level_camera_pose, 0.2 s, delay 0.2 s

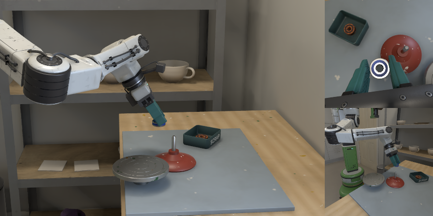R -5 474 1390, 54 84 7, 12 0 -99, 39. Camera 605, 0 30 95, 100 -1 0
R499619598554584507512500401039

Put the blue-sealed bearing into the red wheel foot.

R509619583555584503506500400000
